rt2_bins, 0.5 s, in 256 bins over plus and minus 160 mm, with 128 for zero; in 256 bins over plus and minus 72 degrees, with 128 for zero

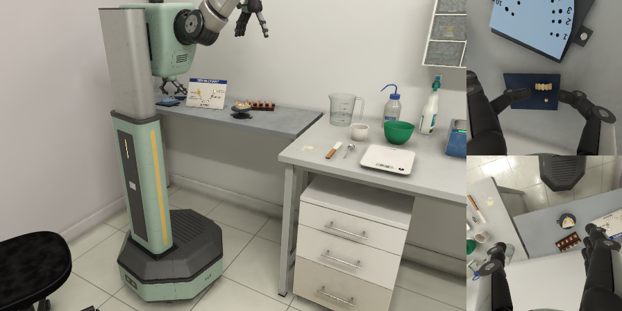R 385 -232 1227, 0 -1 -100, 0 100 -1, 126, tips 0 -75 145, 23 74 147, 0 74 147, -23 74 147. L 467 489 824, 1 -5 -100, -49 87 -5, 38, tips 0 29 129, 23 -103 129, 0 -27 131, -23 -102 129. Base. Camera -855 -1209 1350, 68 61 -41, 66 -75 -1

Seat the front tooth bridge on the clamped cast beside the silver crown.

0 128 128 128 128 128 128 0 128 128 128 128 128 128 128 128 128 128 128 128 134 130 121 128 128 134 177 128 128 128 128 128 128 128 128 128 128 128 128 128 128 128
